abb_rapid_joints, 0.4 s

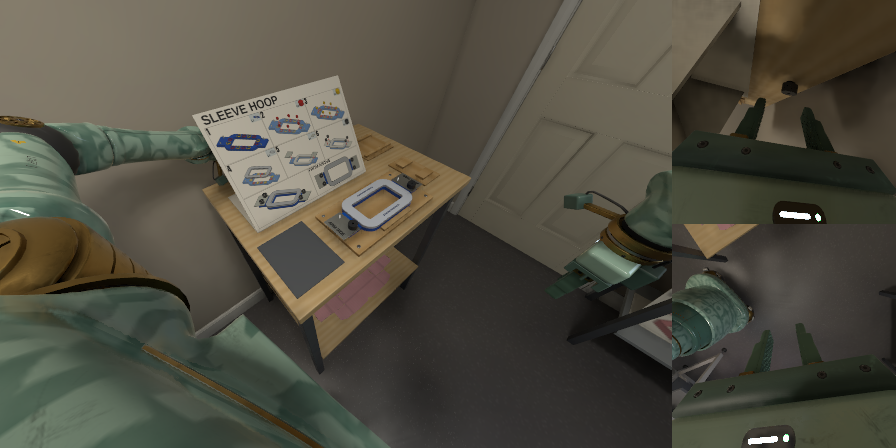R joints 92 34 -82 90 -133 114 132, 541 -174 93, 0 1 -100, 91 -42 0, 33. L joints 101 87 -120 73 158 -19 122, 534 645 54, 81 -1 -58, 1 100 -1, 50. Torso joints 288. Base. Head 36 48. Camera 151 46 470, 53 39 -75, 59 -81 0
T_ROB_R: MoveAbsJ [92.5,34.4,-82.5,89.9,-133.1,114.1,131.9], vmax, fine, tool0;
T_ROB_R: g_MoveTo 32.8;
T_ROB_L: MoveAbsJ [100.8,86.6,-119.8,73.3,158.1,-19.1,122.1], vmax, fine, tool0;
T_ROB_L: g_MoveTo 50.3;
Set_torso [287.6];
Set_base [0.0,0.0,0.0];
Set_head [36.2,48.4];

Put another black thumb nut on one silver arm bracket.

T_ROB_L: MoveAbsJ [85.9,85.0,-107.2,71.4,165.1,-17.7,114.7], vmax, fine, tool0;
Set_base [-0.1,0.2,0.0];
